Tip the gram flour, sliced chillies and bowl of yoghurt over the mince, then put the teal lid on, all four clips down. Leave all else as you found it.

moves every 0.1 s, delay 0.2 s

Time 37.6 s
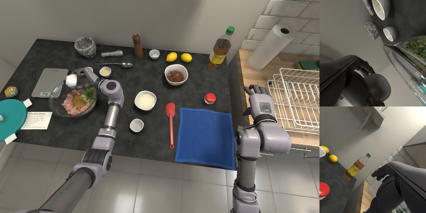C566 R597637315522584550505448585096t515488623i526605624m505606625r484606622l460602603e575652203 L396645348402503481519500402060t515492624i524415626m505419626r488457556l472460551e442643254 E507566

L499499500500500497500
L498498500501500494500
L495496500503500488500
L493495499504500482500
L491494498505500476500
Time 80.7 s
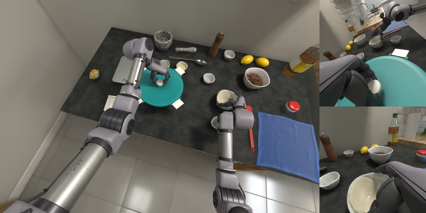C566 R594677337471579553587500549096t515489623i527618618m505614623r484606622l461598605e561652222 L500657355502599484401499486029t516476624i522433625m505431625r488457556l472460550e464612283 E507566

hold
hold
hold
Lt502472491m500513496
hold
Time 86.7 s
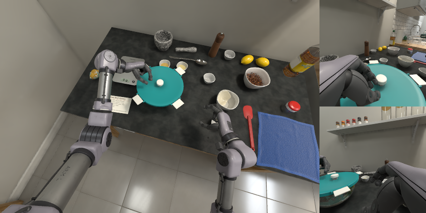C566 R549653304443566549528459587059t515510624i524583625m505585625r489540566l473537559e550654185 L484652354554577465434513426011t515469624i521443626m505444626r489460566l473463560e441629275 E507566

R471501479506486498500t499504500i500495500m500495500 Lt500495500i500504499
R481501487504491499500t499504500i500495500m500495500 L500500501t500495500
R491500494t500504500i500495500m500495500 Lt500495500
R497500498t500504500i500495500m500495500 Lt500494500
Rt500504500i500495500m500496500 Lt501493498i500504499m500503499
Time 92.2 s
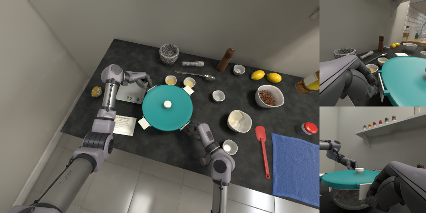C566 R535667294435563543504447585000t514532625i520540620m505539619r488541560l473539555e550651173 L489667350555577469437514423000t515459624i521449625m505451625r488459560l473462555e445633267 E507566

R503502492 L501503499
R511495490499499500500 L493497503499501499500
R518482495498497499500 L483485503501498498500
R523472507496495499500t500505498i500499500m500499500 L475474496504496498500
R527467522494493498500t501517493i499492497m500493496 L470470481506493497500
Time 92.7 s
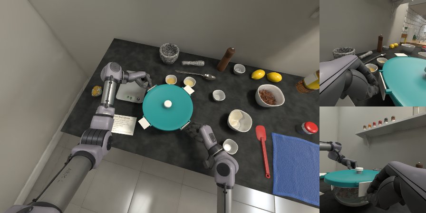C566 R538666291434563541504448585000t514539624i521552625m505549624r488541560l473539555e555651171 L487666351556576467436514424000t515459624i521449625m505451625r488459560l473462555e445630269 E507566

R528470533492491498500t502524489i499488495m500489494r500501498l500500499 L471471467507491496500
R526473543491489497500t501514494i499493497m500494497r500501497l500501498 L472475455507489495500
R521479551490489497500t501504498i500498499m500499499 L477480449508489494500
R514485555490489497500t500498500i500501500m500501500r500501498l500501498 L484487445508489494500
R506490557490488497500r500500499 L492492442508489494500
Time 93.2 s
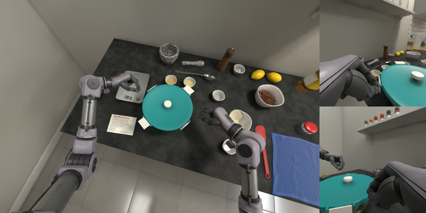C566 R551652305432570522488459591000t514543622i521550624m505549624r488542558l472539553e581650191 L473652337564575485450527418000t515459624i521449625m505451625r488459560l473462555e428643250 E507566

R497494557490488496500r500499501l500500501 L502496442509489493500
R489498557490488496500r500499502l500499502 L511500443509489493500
R480504553490488496500r500499502 L519505445509489493500
R477510544492490497500t500493502i500502501m500502501r500498508l501498507 L523510453508489494500
R480517530494493497500t500496502i500501501 L520517466506492496500
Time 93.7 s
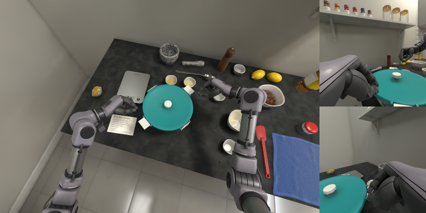C566 R551649334433574493466478591000t514540622i521552625m505550624r488542558l473539553e577642235 L473649308572568511471545415000t515459624i521449625m505451625r488459560l473462555e416650210 E507566

R487521517496496497500t499497501m500501501l500499504 L514521479503495497500
R494521509t500501501i500499500l500500501 L506521490
R500519504500500499500t500503500i500499500 L501519496
R502517503t501503500i500499500 L499516499500500500500
R502515502t501504500i500499500 L500515500
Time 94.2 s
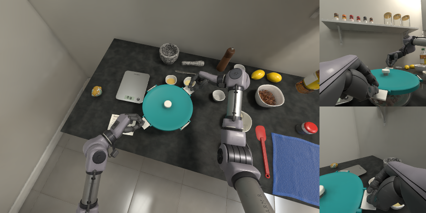C566 R544657345437575480456487589000t513537624i521553626m505551625r489540566l473537560e567630255 L481657296574563524483552417000t515459624i521449625m505451625r488459560l473462555e435650184 E507566

R501514500t502509497i500495498m500496498r500500499l500500499 L501514501
R500514499t503519491i499489495m500490494r500500497l500500498 L503513503
R497513497t504529485i499483492m500485491l500500497 L504512504
R495511495t504529485i499483492m500486492r500500497 L505510505
R493508494r500500497l500500498 L506508506
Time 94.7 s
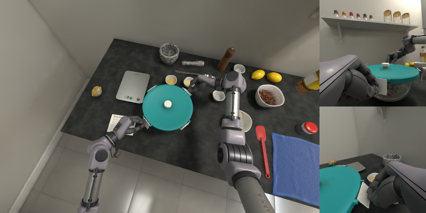C566 R544665345437575480456487589000t514543623i521551625m505548624r489540564l473537558e567629256 L481665297574563525483552416000t515459624i521449625m505451625r488459560l473462555e435650184 E507566

R492506494t505528485r500500497l500500498 L506506506t501496499
R491504494r500500497l500500498 L507504506
R489505491t504522489i499487494m500491494r500501497l500500498 L509504507
R487506490t502514493i499491496m500495497r500501497l500501498 L511504507t501494498i500497501
R485506489t501505497i500496498m500499499r500501497l500501498 L512505507
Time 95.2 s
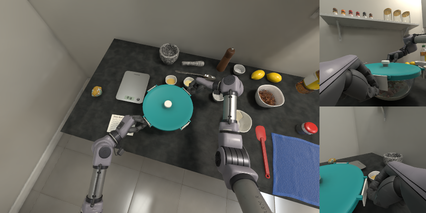C566 R543667344438576482457486589000t514544623i521550625m505547624r489540559l473537555e566632253 L484668299574563525483552417000t514463625i520454623m505456623r488459560l473462555e438651186 E507566

R483507488t500498500i500499500m500502501l500501498 L512505506m500493503
Ri500500501m500502501r500502499 L512506505i501491504m500491504
Rr500501502l500501500 L511506505t500490497
Rr500500503l500501501
Ri500499499r500499503l500500502 Li501489504
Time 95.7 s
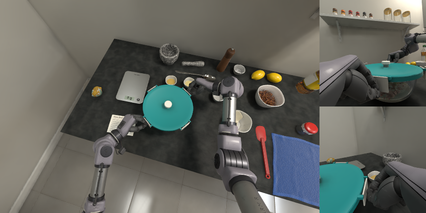C566 R543667343439577483458486590000t514541623i521551626m505549625r488542556l473539552e566634251 L484668300574563525484553417000t514468626i520460620m505462619r488459560l473462555e440652187 E507566

Ri500498499 L510505505500501500500
Rr500500501 Lt500490498i501488505
Rr500500501l500500501 Li501488505
R484507490m500499500 L508505503
R489506494i500497499 L504504500
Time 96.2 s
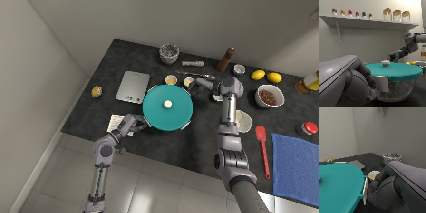C566 R543667343439577484459486590000t515541623i521553626m505550625r488541560l473539554e565634251 L484668300573563526483553417000t515468626i520460619m505463618r488459560l473462555e440652187 E507566

R496505499t499501500 L497503495t499491497i501488505
R506502506i500497499 L488500489
R518494514t499502500 L479492484
R526478521i500497499 L474479480
R524470519 L476471482
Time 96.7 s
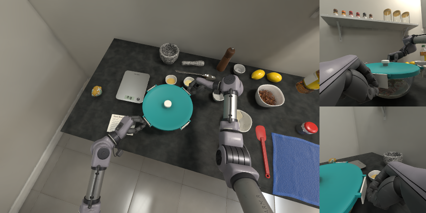C566 R546667346437575480456487589000t514541623i521551626m505549625r488541560l473539555e568628257 L479667296574563525483553417000t514461623i521448624m505452624r488459560l473462555e431650184 E507566

R517471513 L483472487i500501500
R511479508 L490479491i500502500
R506489504m500499499 L496489496
Li500502500
L500500500t499498500
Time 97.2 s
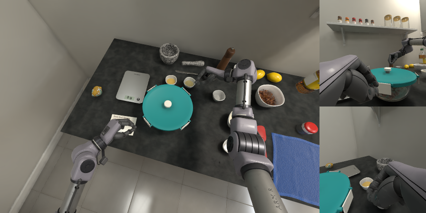C566 R554655352438576480456487589000t514541624i521551626m505549625r488541560l473539555e573619264 L472655290574563525483553417000t514461623i521449625m505452624r488459560l473462555e415644179 E507566

Lt499497500
R502498499t499500499i500499499m500501500r500500501 L500499500t499499501i500499500m500498501r500500501
R507493497t499489501i501511501m500513502r500499502l500499502 L500496500t499511502i501488502m500486503r500501502l500500502
R514486495t499474502i502526502m500529503r500499505l500499504 L500492500t499527502i502477502m500470503r500501505l500501504
R520479492t500469501i503532500m500531500r500499505l500499504 L500488500t500531500i503469500m500470500r500501505l500501505
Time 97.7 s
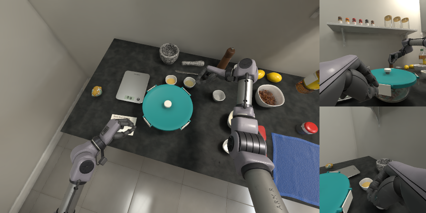C566 R554654352438576480456487589000t514540623i521552625m505550625r488541561l473539555e573618264 L472655290574563525483553417000t514461624i521448625m505450625r488459561l473462555e414643179 E507566

R525474489t501477500i502522499 L500485500i502480499
R527472488i501511498m500511498 L500485500t501510498i501487498m500489498
R525474489l500500501 L500486500t501503499
R520480492 L500488501
R513487495i500501500 L500492500i500499500
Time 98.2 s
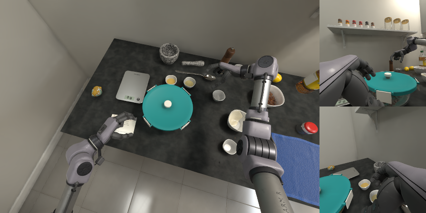C566 R566642347438576481456487589062t514508625i524585625m505585625r489540566l473538559e581620260 L471648289574563524483553417062t514493625i524416625m505416625r489460566l473463560e413643179 E507566

R506493498t501501500 L500496500
Lt501499500
hold
hold
hold
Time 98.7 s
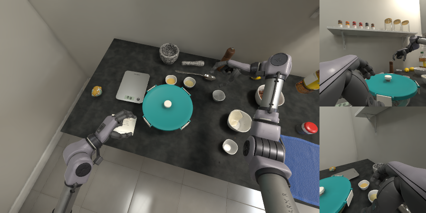C566 R571637345438576480456487589063t515508625i524586625m505586625r489540566l473538560e586618259 L471645290574563525483553417064t514493624i524414625m505414625r489460566l473463560e412643180 E507566

hold
hold
hold
hold
hold
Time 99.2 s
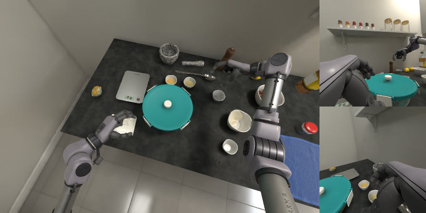C566 R571637345438576480456487589063t515508625i524586625m505586625r489540566l473538560e586618259 L472645290574563525483553417063t515492624i524414625m505414625r489460566l473463560e412643180 E507566

hold
hold
hold
hold
hold
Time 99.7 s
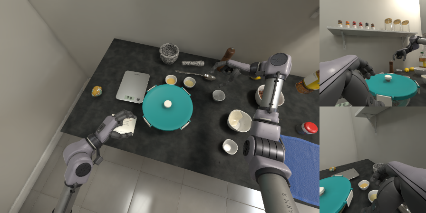C566 R571637345438576480456487589063t515508625i524586625m505586625r489540566l473538560e586618259 L472645290574563525483553417063t515492624i524414625m505414625r489460566l473463560e412643180 E507566

hold
hold
hold
hold
hold
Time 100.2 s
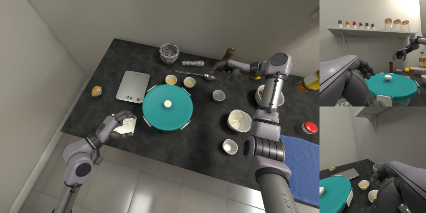C566 R570637345438576480456487589063t515508625i524586625m505586625r489540566l473538560e586618259 L472645290574563525483553417063t515492624i524414625m505414625r489460566l473463560e412643180 E507566

done
